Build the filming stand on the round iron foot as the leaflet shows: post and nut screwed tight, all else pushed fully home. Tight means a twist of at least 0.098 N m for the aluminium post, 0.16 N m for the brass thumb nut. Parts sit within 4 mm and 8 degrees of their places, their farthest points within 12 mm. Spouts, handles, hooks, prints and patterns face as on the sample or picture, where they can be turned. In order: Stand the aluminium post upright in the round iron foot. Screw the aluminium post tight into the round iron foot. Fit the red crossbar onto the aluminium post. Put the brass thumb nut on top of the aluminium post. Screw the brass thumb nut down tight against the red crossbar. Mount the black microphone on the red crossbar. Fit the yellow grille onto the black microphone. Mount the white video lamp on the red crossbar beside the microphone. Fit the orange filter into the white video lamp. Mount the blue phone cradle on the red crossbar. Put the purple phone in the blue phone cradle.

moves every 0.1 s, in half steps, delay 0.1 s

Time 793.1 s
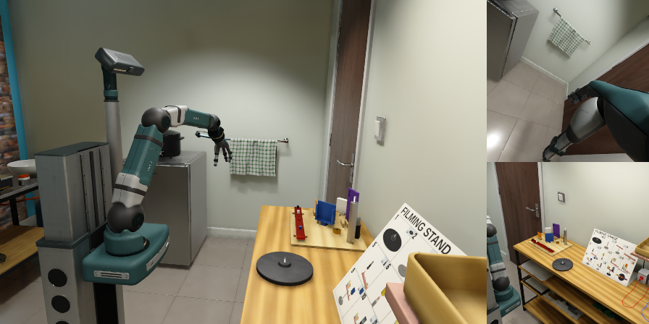C513 R473588621500600500545500589096t515488623i521606624m504606625e423530515

hold
R500498500
R500492500e500494500
R500486500e500484500
R498480499e500476500
R498474499e500470500
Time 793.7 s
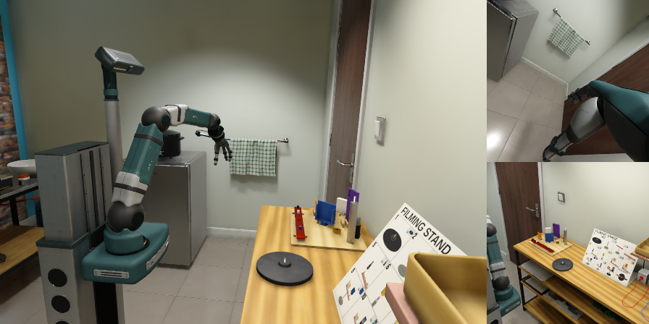C513 R473587621500600500545500589096t515488623i521606624m504606625e423528515

R500464500e500466500
R500458500e500462500
R501454498e500460500
R501450498e500458500
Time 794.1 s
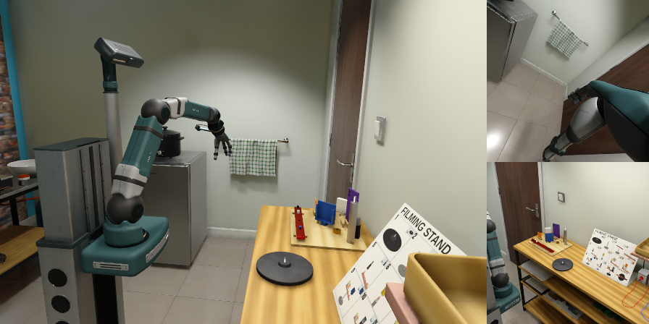C513 R473579621500600500545500589096t515488623i521606624m504606625e423521515

R500452500e500458500
R500454500e500458500
R500458500e500458500
R500460500e500458500
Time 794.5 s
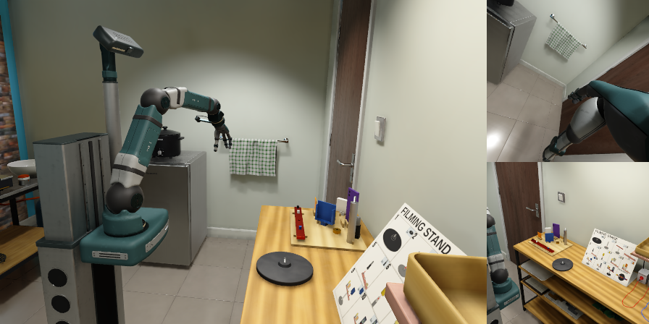C513 R473569621500600500545500589096t515488623i521606624m504606625e423512515

R500460500e500458500
R500458500e500458500
R500456500e500458500
R500458500e500458500
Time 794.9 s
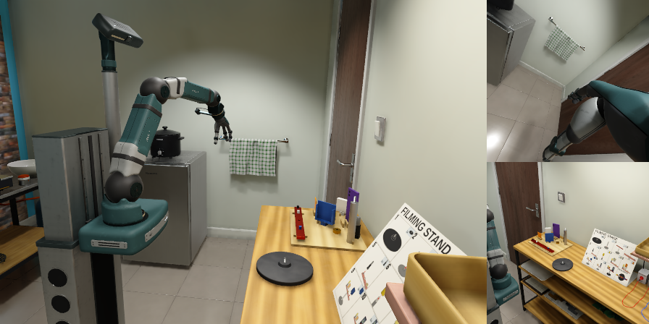C513 R473560621500600500545500589096t515488623i521606624m504606625e423503515

R500456500e500458500
R500458500e500458500
R498460499e500458500
R498462499e500458500
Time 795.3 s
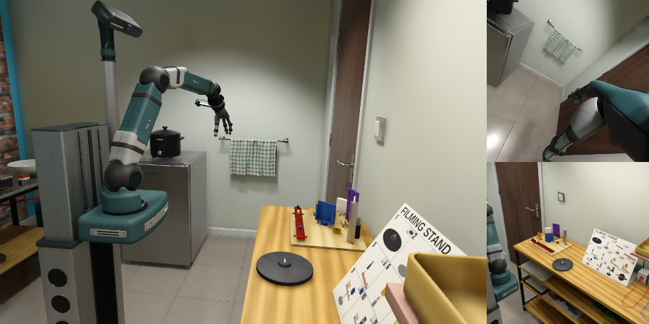C513 R473551621500600500545500589096t515488623i521606624m504606625e423494515

R500456500e500458500
R501456498e500458500
R501460498e500458500
R500458500e500458500
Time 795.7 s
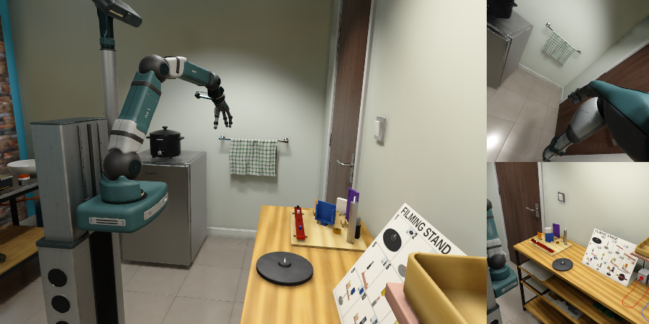C513 R473542621500600500545500589096t515488623i521606624m504606625e423485515

R500458500e500458500
R500458500e500458500
R500458500e500458500
R500458500e500458500
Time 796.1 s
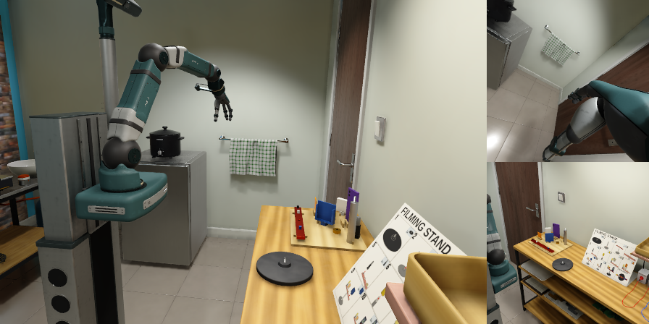C513 R473533621500600500545500589096t515488623i521606624m504606625e423476515

R500458500e500458500
R498456499e500458500
R500456497e498458499
R501458498e500458500
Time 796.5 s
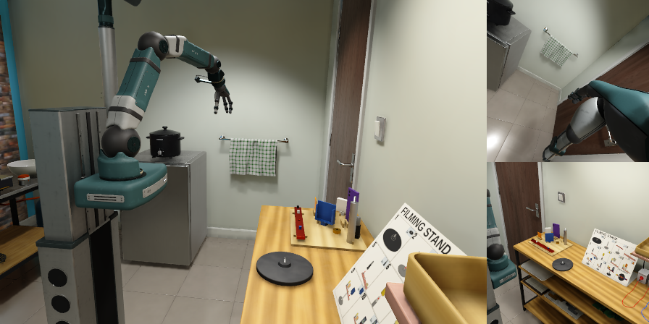C513 R473524621500600500545500589096t515488623i521606624m504606625e423467515

R500460500e500458500
R500460500e500458500
R500458500e500458500
R500456500e500458500
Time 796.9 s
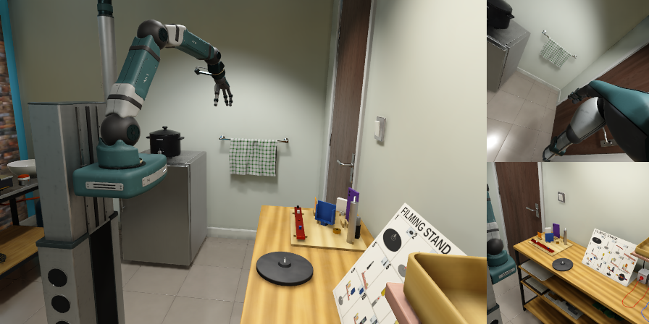C513 R473515621500600500545500589096t515488623i521606624m504606625e423458515

R500456500e500458500
R500460500e500458500
R500460500e500458500
R498460499e500458500
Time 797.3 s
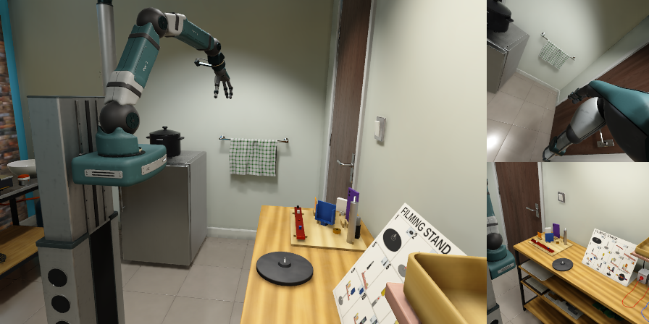C513 R473506621500600500545500589096t515488623i521606624m504606625e423449515

R500464497e500458500
R501472498e500462500
R500480500e500474500
R500488500e500486500
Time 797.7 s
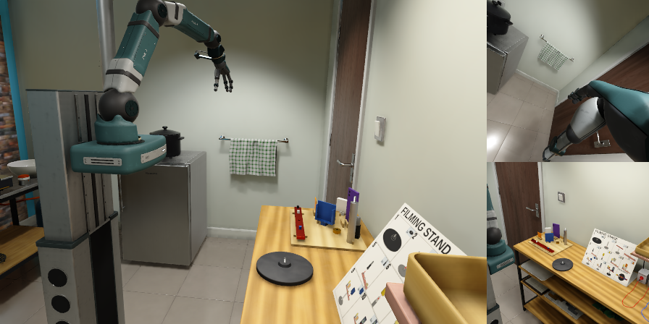C513 R473498621500600500545500589096t515488623i521606624m504606625e423440515

hold
hold
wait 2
B500500499
B500500495
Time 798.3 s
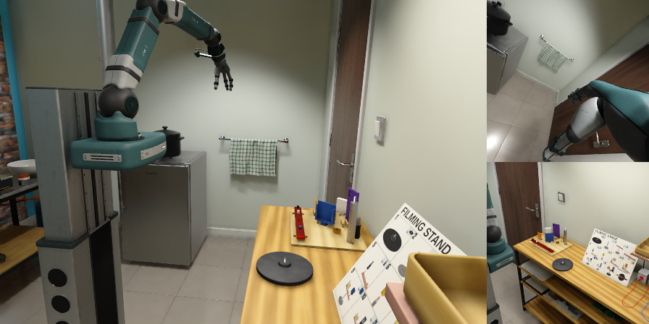C513 R473497621500600500545500589096t515488623i521606624m504606625e423438515

B501500489
B502500483
B502500477
R501498498 B502500470
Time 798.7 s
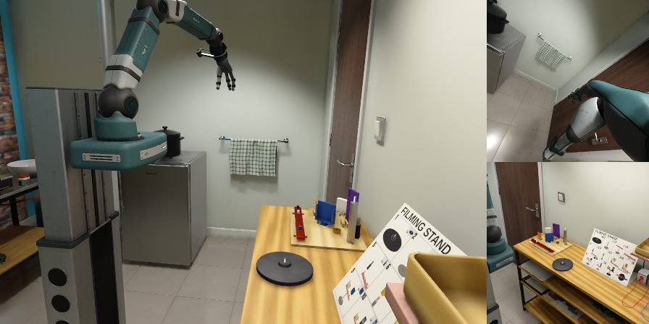C513 R478497619500600500548500588096t515488623i521606624m504606625e424438514

B502500464
R501498498 B503500460
B504500455
B504500449
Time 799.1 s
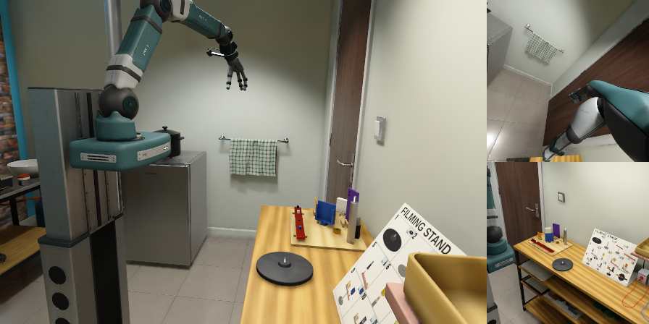C513 R492497609500600500557500583096t515488623i521606624m504606625e428438510

R501500498 B504500444
B505500440
B505500436
B505500431
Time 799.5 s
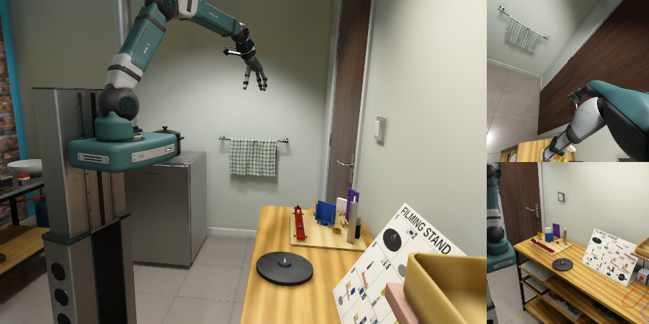C513 R513497590500600500569500572096t515488623i521606624m504606625e434438503

B505500427
R500498497 B506500425
B506500422
B507500419
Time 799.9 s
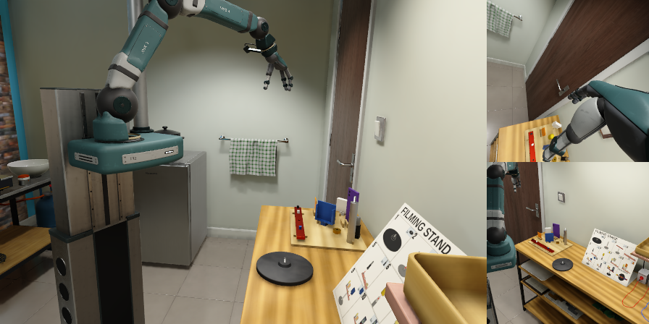C513 R536497561500600500583500556096t515488623i521606624m504606625e440438493

B507499416
B507499415
B506499414
B506499414
